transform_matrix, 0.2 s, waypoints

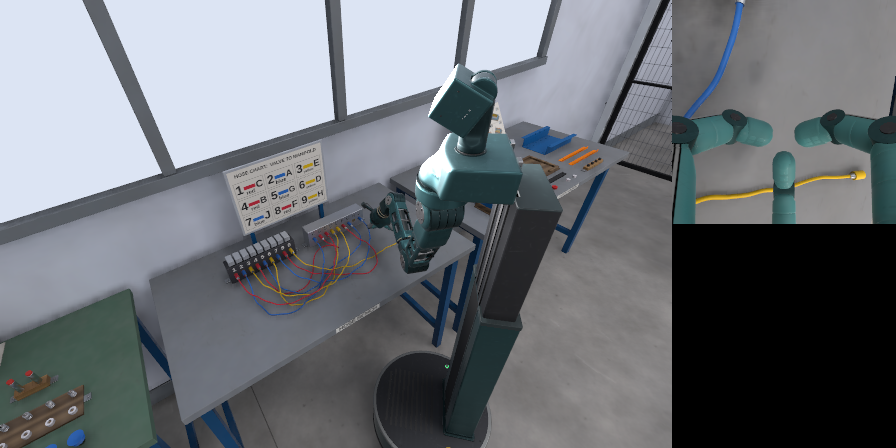R 285 -462 70, 1 -58 -81, -87 -41 28, 21, tips 0 -19 137, 16 9 136, -16 9 137. Base. Camera 143 743 1030, 23 -75 -62, -97 -23 -8
matrix: 0.494 -0.869 0.008 0.285 -0.703 -0.405 -0.584 -0.462 0.511 0.283 -0.812 0.070; gripper: 0.021; thumb: 0.000 -0.019 0.137; index: 0.016 0.009 0.136; middle: -0.016 0.009 0.137
base: 0.000 0.000 0.000

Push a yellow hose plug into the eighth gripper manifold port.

matrix: 0.381 -0.920 -0.088 0.256 -0.776 -0.267 -0.572 -0.470 0.503 0.286 -0.816 0.068
